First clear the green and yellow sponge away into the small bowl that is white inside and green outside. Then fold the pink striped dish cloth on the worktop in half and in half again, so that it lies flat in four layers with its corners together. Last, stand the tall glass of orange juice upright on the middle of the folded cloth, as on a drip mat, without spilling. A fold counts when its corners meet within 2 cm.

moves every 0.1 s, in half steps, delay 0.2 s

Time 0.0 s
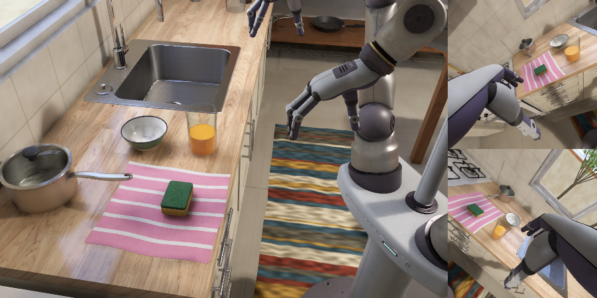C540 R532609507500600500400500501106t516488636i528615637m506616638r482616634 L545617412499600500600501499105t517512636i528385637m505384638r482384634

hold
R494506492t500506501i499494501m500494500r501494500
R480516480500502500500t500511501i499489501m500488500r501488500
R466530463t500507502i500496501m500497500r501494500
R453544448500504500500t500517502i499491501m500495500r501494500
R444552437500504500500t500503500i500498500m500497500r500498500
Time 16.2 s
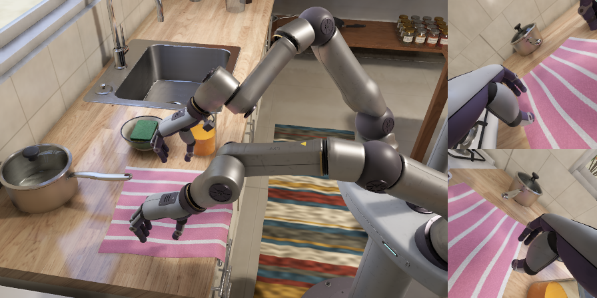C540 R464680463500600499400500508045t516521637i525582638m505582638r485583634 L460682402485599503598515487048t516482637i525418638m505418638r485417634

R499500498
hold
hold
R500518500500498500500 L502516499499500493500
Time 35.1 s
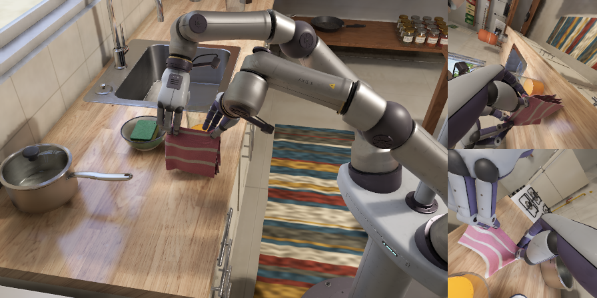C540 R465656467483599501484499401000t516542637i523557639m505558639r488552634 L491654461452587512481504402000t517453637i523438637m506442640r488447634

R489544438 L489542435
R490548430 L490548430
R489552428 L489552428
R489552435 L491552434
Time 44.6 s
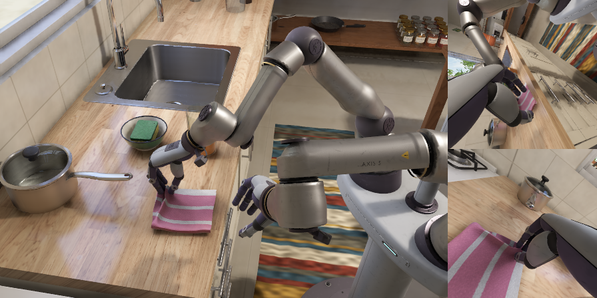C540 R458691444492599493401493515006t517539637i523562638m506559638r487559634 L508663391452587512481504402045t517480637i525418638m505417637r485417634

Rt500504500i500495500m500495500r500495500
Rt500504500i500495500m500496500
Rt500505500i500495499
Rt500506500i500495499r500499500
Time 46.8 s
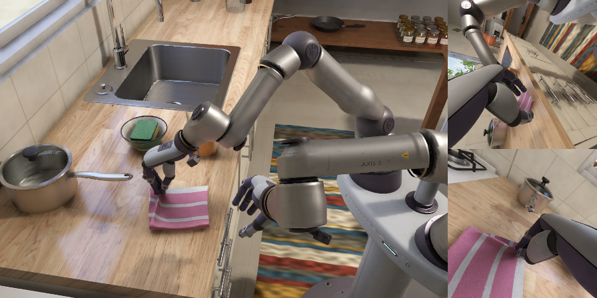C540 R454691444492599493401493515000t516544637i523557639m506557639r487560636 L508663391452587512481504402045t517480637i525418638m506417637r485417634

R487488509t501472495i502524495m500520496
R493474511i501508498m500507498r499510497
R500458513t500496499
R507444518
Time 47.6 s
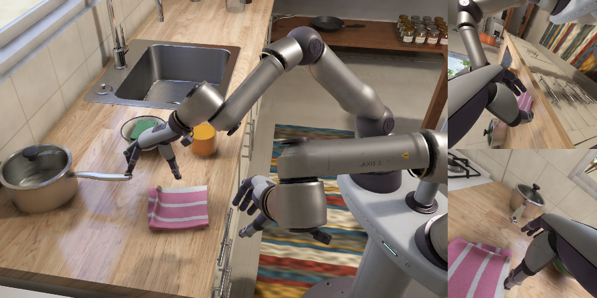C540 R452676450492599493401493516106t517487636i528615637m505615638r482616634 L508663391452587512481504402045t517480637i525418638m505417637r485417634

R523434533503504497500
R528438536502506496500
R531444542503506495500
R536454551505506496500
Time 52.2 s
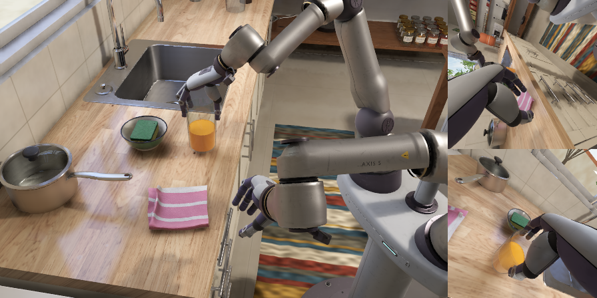C540 R482660491500600500404500528078t516505637i527599638m505601638r484594634 L508663391452587512481504402045t517480637i525418638m506417637r485417634

R488466439500490500500
R485484424500486500500
R481494413500484500500
R480496412500482500500
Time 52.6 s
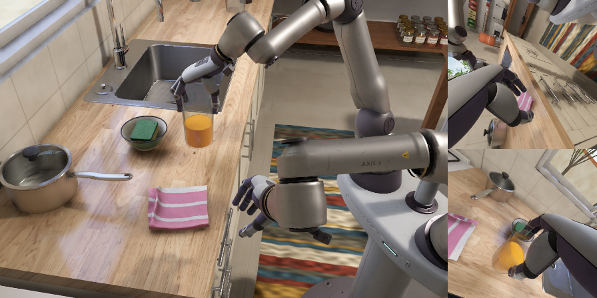C540 R479653481500600500402500522078t516505637i527599638m506601638r484594634 L508663391452587512481504402045t517480637i525418638m506417637r485417634

R480498412500484500500
R481496413498484501500
R483496412498484501500
R481496413498484501500
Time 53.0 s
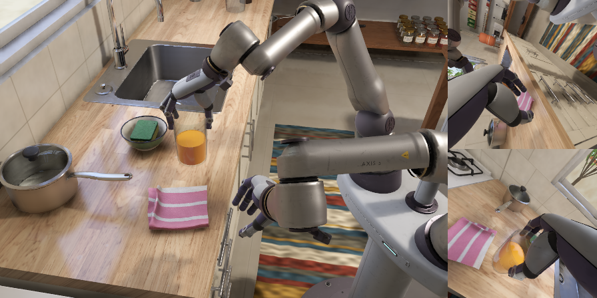C540 R474653459500600500400500508078t516505637i527599638m506601638r484594634 L508663391452587512481504402045t517480637i525418638m505417637r485417634

R481498413500484500500t504537495
R483500415500484500500
R485506424498486501500
R486516438498488501500
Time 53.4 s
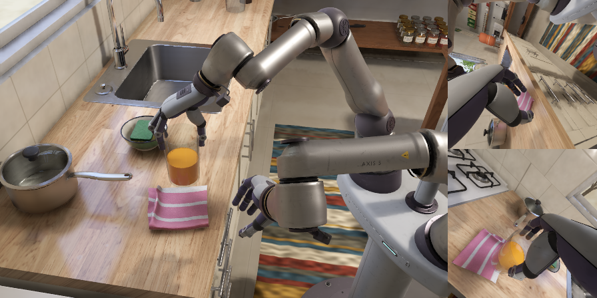C540 R470653442500600500400500497078t517505637i527599638m506601638r484594634 L508663391452587512481504402045t517480637i525418638m506417637r485417634

R492526460500492500500
R496530480500496500500
R499522493
R499510498
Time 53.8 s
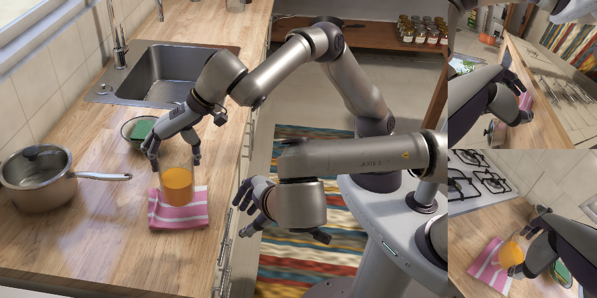C540 R468657430500600500401500489078t518505637i527599638m505601638r484594634 L508663391452587512481504402045t517480637i525418638m506417637r485417634

hold
hold
hold
R501504502
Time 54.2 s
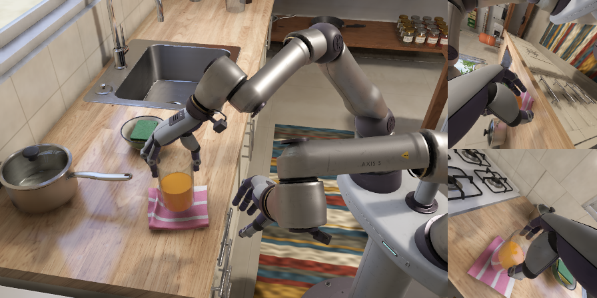C540 R468660430500600500401500489078t518505637i527599638m506601638r484594634 L508663391452587512481504402045t517480637i525418638m506417637r485417634

R501510502
R501512504
R501512504
R501512502t501537495
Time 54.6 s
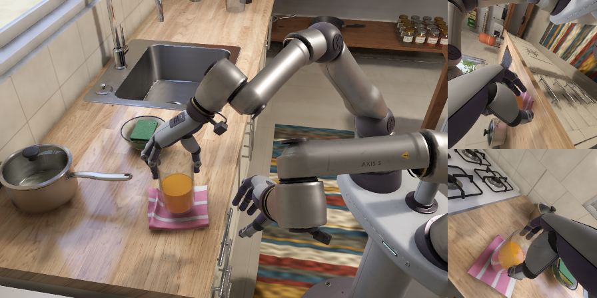C540 R468662430500600500401500489078t518505637i527599638m506601638r484594634 L508663391452587512481504402045t517480637i525418638m506417637r485417634

R501512502
R501512504
R500510503
hold
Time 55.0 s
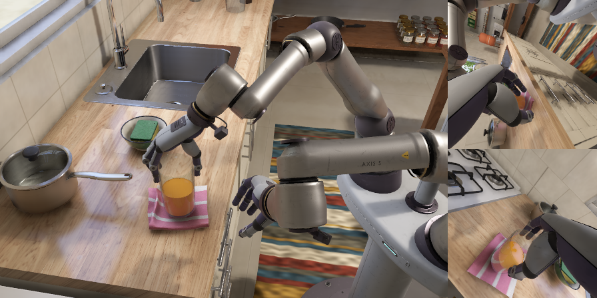C540 R468665431500600500401500489078t517505637i527599638m506601638r484594634 L508663391452587512481504402045t517480637i525418638m505417637r485417634

R500500500
hold
hold
R501502502t502528498i499483500m500489499
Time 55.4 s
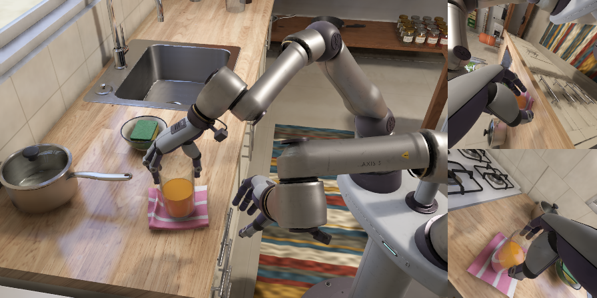C540 R468667431500600500401500489078t517505637i527599638m506601638r484594634 L508663391452587512481504402045t517480637i525418638m506417637r485417634

Rt500510500i500494500m500496500
R500500500t500499500i500501500m500501500r500501500
Rt500499500i500501500m500501500r500502500
Rt500499500i500502500m500502500r500503500
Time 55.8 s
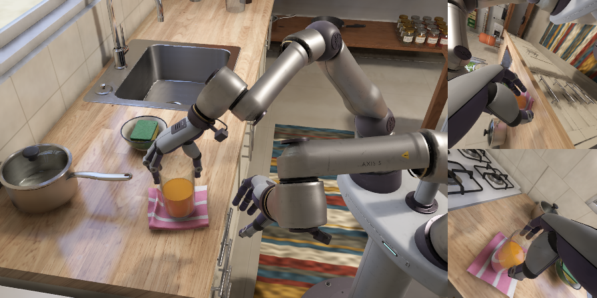C540 R468667431500600500401500489080t517504637i527600638m505602638r484594634 L508663391452587512481504402045t517480637i525418638m506417637r485417634

Rt500499500i500502500m500502500r500503500
Rt500494500i501506500m500506500r499507500
Rt500488500i501511500m500510500r499515500
Rt500486499i501511500m500511500r498518500
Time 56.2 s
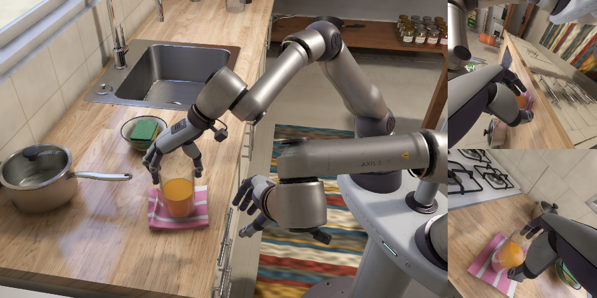C540 R468667431500600500401500489085t517502637i527602638m506604638r484597634 L508663391452587512481504402045t517480637i525418638m506417637r485417634

hold
Ri500503499
Rt500499500
hold
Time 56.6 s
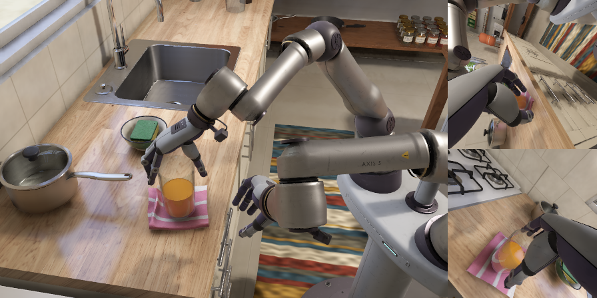C540 R468667431500600500401500489106t517487636i528614637m505616638r482616634 L508663391452587512481504402045t517480637i525418638m505417637r485417634

hold
R500498500
R500484500
R500466500
R503448500
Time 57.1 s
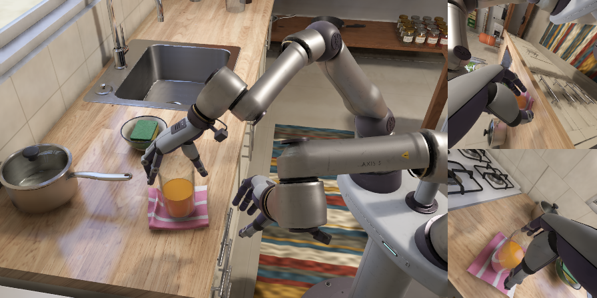C540 R468667431500600500401500489106t517487636i528615637m505616638r482616634 L508663391452587512481504402045t517480637i525418638m506417637r485417634

R503436503
R502436517
R503444534
R505454559
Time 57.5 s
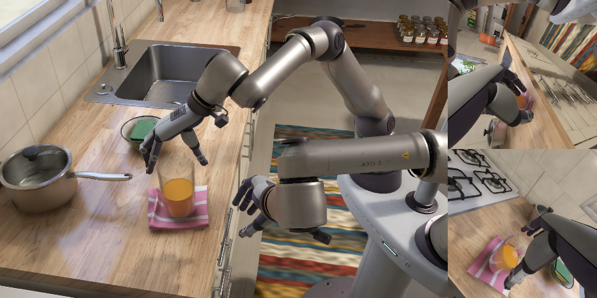C540 R468654432500600500401500489106t517488636i528615637m506616638r482616634 L508663391452587512481504402045t517480637i525418638m506417637r485417634

R506468581
R507476589
R508478583
R506484563
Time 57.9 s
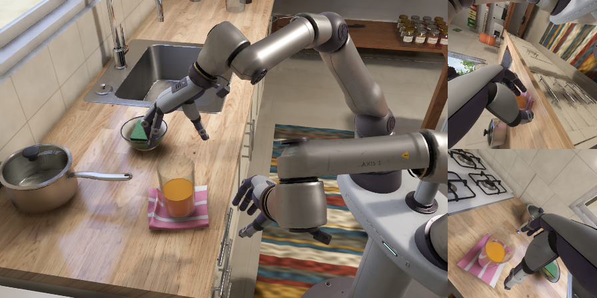C540 R469646444500600500401500489106t517488636i528615637m506616638r482616634 L508663391452587512481504402045t517480637i525418638m506417637r485417634

R504488544
R501494523
R501498507
hold
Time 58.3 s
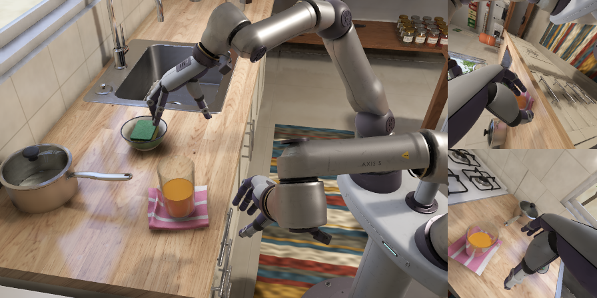C540 R471642459500600500401500489106t517488636i528615637m506616638r482616634 L508663391452587512481504402045t517480637i525418638m505417637r485417634

hold
hold
R500500500
hold
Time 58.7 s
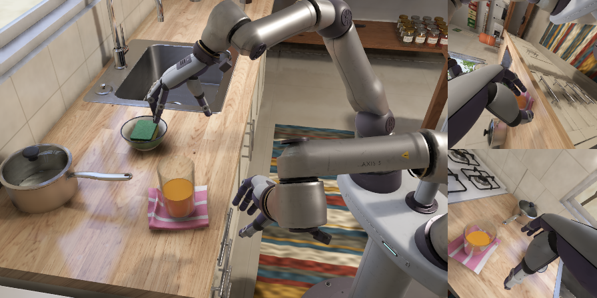C540 R471642459500600500401500489106t517488636i528615637m506616638r482616634 L508663391452587512481504402045t517480637i525418638m506417637r485417634

hold
hold
hold
hold
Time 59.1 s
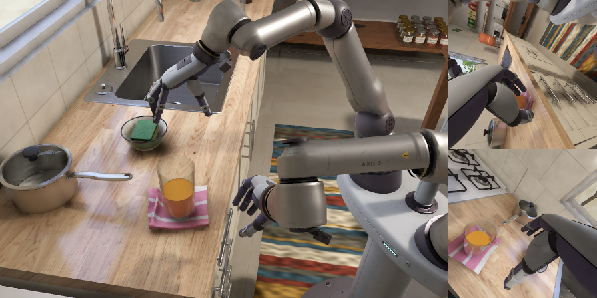C540 R471642459500600500401500489106t517488636i528615637m506616638r482616634 L508663391452587512481504402045t517480637i525418638m505417637r485417634

done
